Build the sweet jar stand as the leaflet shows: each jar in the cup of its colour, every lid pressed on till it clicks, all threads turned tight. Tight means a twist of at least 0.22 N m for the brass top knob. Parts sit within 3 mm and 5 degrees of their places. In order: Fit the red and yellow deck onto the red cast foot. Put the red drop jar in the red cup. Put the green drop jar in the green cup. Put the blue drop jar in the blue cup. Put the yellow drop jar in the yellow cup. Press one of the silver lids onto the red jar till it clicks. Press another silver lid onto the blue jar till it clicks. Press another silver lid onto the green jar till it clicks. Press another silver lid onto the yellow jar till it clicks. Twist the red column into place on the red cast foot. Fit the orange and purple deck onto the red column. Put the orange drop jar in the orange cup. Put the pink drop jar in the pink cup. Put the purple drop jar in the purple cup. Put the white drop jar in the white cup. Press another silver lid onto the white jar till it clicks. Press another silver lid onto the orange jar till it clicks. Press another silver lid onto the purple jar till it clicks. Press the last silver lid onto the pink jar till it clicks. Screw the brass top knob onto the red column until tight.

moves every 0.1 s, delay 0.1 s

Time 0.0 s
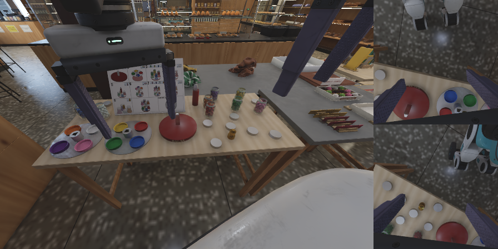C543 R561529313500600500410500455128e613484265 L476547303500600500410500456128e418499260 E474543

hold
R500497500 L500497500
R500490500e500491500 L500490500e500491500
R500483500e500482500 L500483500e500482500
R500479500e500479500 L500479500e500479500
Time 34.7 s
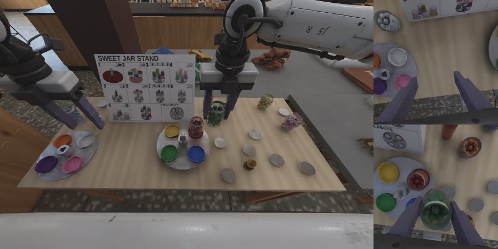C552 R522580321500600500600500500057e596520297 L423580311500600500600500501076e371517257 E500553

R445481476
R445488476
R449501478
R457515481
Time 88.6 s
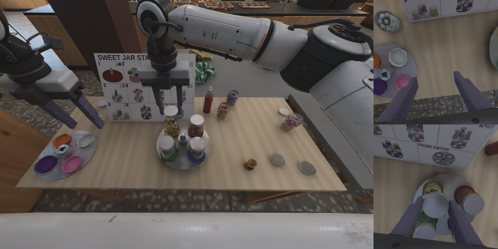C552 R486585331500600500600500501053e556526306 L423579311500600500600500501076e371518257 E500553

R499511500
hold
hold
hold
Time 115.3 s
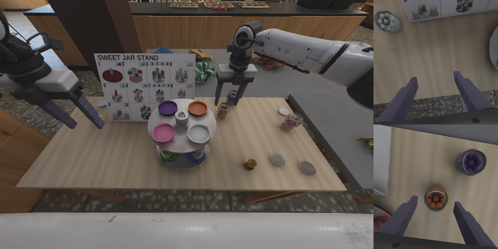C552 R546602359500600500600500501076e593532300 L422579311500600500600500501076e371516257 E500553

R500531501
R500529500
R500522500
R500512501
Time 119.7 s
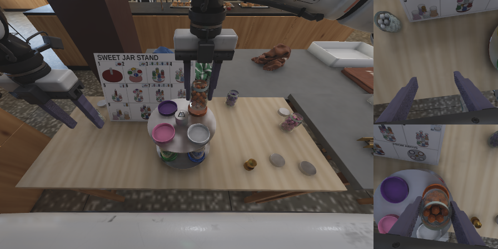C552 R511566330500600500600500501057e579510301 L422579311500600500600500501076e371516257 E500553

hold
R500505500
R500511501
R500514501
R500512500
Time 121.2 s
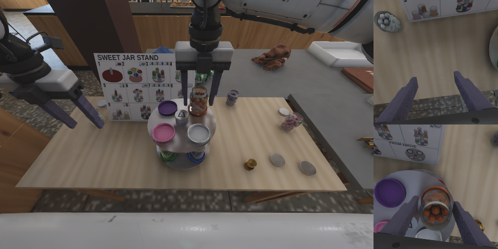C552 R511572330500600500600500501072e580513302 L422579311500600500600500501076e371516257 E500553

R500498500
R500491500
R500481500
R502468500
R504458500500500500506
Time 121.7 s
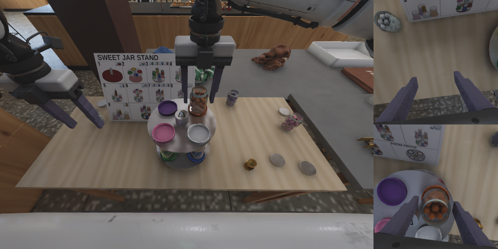C552 R511568330500600500600500501072e579511301 L422579311500600500600500501076e371516257 E500553

R512457501
R521463502e510475487
R533477504e521481485
R542491505
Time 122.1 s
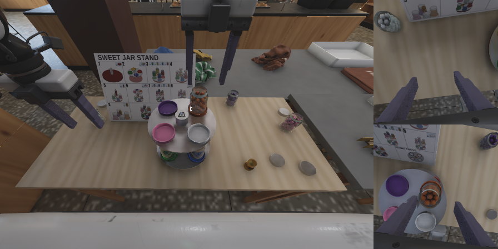C552 R516551331500600500600500501078e581502297 L423579312500600500600500501076e371516257 E500553

R551508505
R556519506
R558525506
R558526505
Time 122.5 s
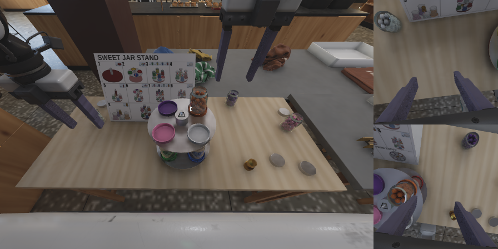C552 R541554333499600500600501501078e602507290 L422579311500600500600500501076e371516257 E500553

R558526506
R558526506
R558527506e529516477
R557527506e525515478
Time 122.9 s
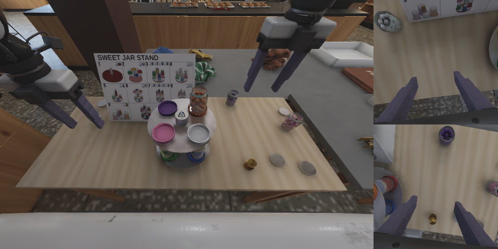C552 R563564336499600500600501501078e614514283 L422579312500600500600500501076e371516257 E500553

R557526506e522515479
R558526506
R558526506
R557526506
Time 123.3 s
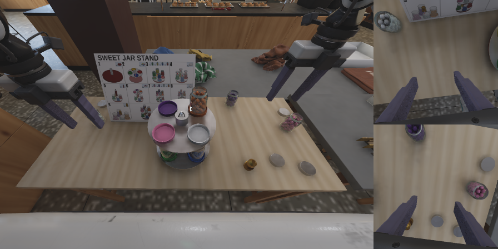C552 R589576338499600500600501501078e624521273 L422579312500600500600500501076e371516257 E500553

R556526506
R553526505
R543527504
R530527503
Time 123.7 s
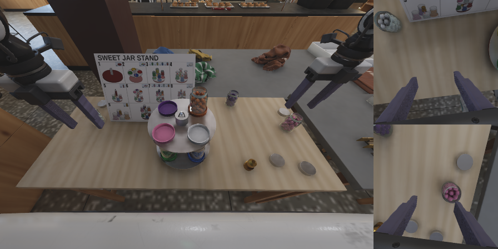C552 R613587341499600500600501501078e629526268 L422579311500600500600500501076e371516257 E500553

R517524502
R507519501
R501510501
hold
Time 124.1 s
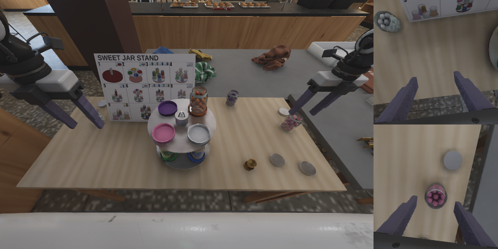C552 R622599342500600500600500501078e629530267 L422579311500600500600500501076e371516257 E500553

hold
hold
R500509501
R500520501
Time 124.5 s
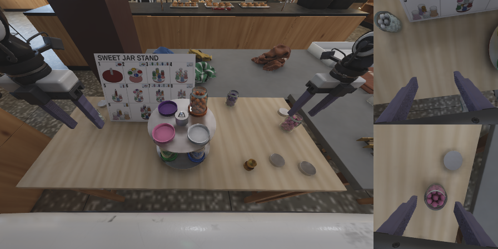C552 R622599342500600500600500501078e629530267 L422579312500600500600500501076e371516257 E500553

R500529500
R500532500
R500528500
R500521501
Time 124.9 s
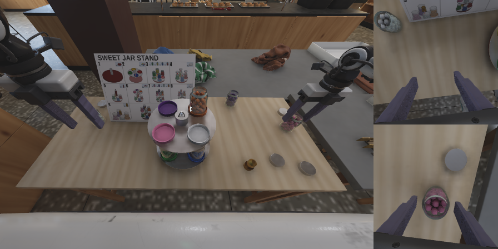C552 R622610342500600500600500501078e629534268 L422579312500600500600500501076e371516257 E500553

R500512500
R500504500
hold
R500500500500500500460
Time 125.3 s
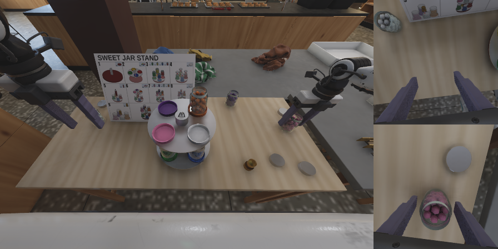C552 R622616342500600500600500501078e629535268 L422579312500600500600500501076e371516257 E500553

R500500500500500500460
R500500500500500500460
R500500500500500500460
R500500500500500500460
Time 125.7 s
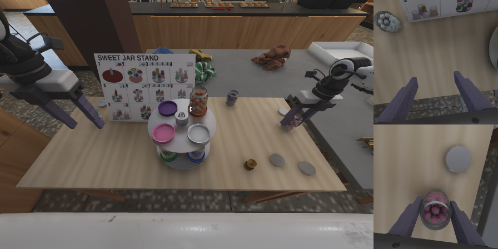C552 R622616342500600500600500501057e629535268 L422579312500600500600500501076e371516257 E500553

R500500500500500500490
R500500500500500500490
R500500500500500500490
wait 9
R499491500
R496481499
R485472496
R473468493
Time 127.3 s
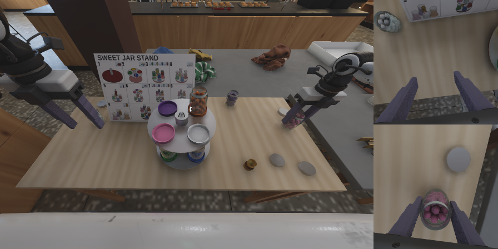C552 R620611342500600500600500501056e629534268 L422579311500600500600500501076e371516257 E500553

R459466489
R448467486e499486500
R443466485
R442465485
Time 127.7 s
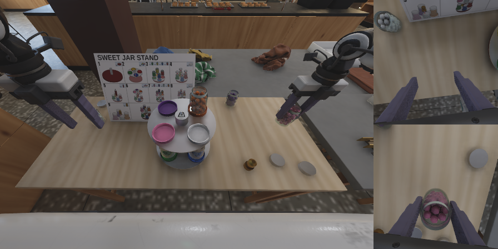C552 R598594336501600501600499500056e629528267 L422579311500600500600500501076e371516257 E500553

R442466484
R442466484
R442465485
R442466485
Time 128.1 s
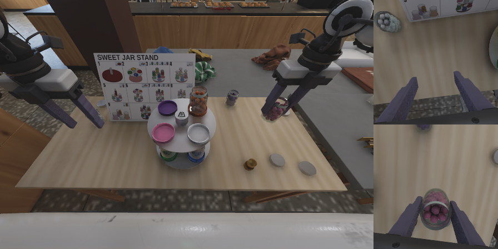C552 R576581330500600501600500501056e626524272 L422579312500600500600500501076e371516257 E500553

R442466484e475478524
R442466484e471475524
R442465485e467475524
R442466485e464475522
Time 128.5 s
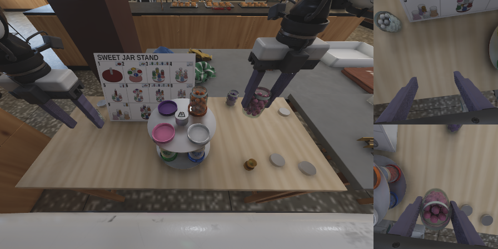C552 R551566323500600500600500501056e615515282 L422579312500600500600500501076e371516257 E500553

R443466485
R443466485
R442466485
R442467484
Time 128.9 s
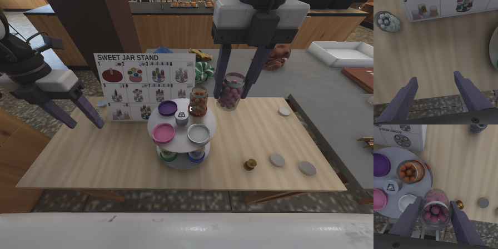C552 R526551316500600500600500500056e597503291 L422579311500600500600500501076e371516257 E500553

R442469484
R442474484e448472497
R446487485e453475493
R452503487e460488496
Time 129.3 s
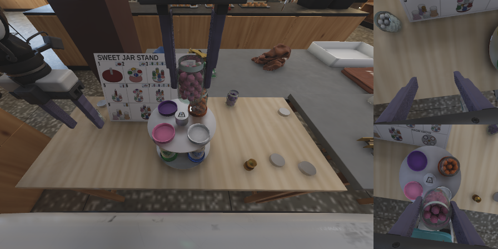C552 R500539309500600500600500501056e574492293 L422579311500600500600500501076e371516257 E500553

R462524491
R473540494
R485549497
R493550499
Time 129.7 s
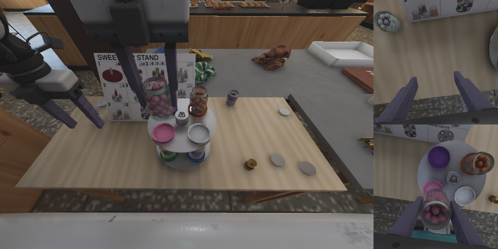C552 R485551305500600500600500500056e559491294 L423579311500600500600500501076e371516257 E500553

R498539499
R500525500
R501511500
R501503500
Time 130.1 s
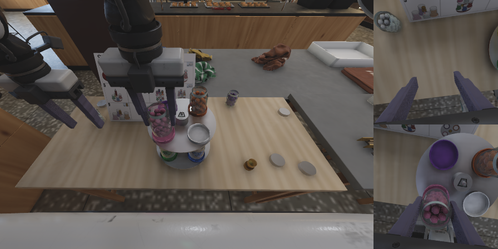C552 R484567305500600500600500501056e559498298 L422579311500600500600500501076e371516257 E500553

hold
hold
R500505500
R499511500
R499513500
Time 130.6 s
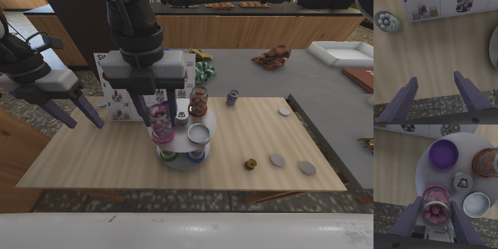C552 R484568305500600500600500501056e559498298 L422579312500600500600500501076e371516257 E500553

R500511500
R501506500
hold
hold
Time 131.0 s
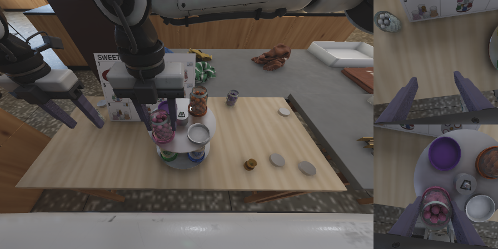C552 R484572305500600500600500501056e559500299 L422579312500600500600500501076e371516257 E500553

R500500500
hold
hold
hold
R500499500
hold
hold
hold
R500500500500500500516
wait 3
